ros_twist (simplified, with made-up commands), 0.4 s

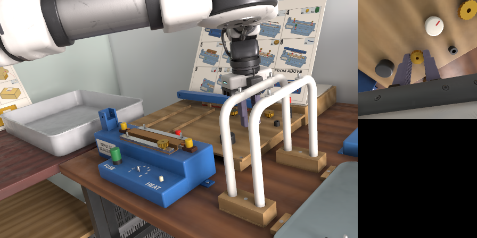R 793 -114 31, 0 0 -100, 84 -54 0, 23. Base. Camera 113 -473 328, 71 62 -33, 60 -78 -15

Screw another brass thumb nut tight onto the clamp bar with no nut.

twist: {linear: {x: -0.065, y: 0.038, z: 0.135}, angular: {x: -0.01, y: 0.01, z: 1.05}}
gripper: {position: 0.000}
cmd_vel: {linear: {x: 0.000, y: 0.000}, angular: {z: 0.000}}
